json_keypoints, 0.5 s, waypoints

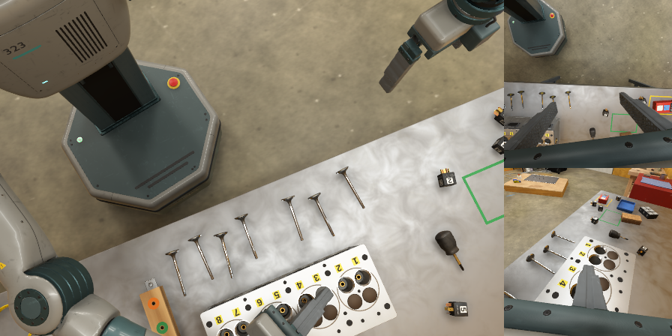R 762 158 979, -12 79 -60, 99 14 -1, 0. L 522 479 1199, 0 0 -100, 0 100 0, 128. Base. Camera 636 76 1872, -17 12 -98, 55 83 0
{"right": {"points": [775.7, 63.8, 1051.5, 752.0, 157.1, 979.2, 771.8, 159.8, 979.0]}, "left": {"points": [522.3, 478.8, 1319.2, 522.1, 552.6, 1199.1, 522.1, 404.6, 1199.3]}, "base": [0.0, 0.0, 0.000]}

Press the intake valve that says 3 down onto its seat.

{"right": {"points": [779.3, 43.2, 1120.5, 718.4, 130.6, 1047.8, 812.1, 143.7, 1046.6]}, "left": {"points": [522.6, 479.0, 1318.9, 522.3, 552.7, 1198.7, 522.4, 404.7, 1199.1]}, "base": [0.0, 0.2, 0.000]}
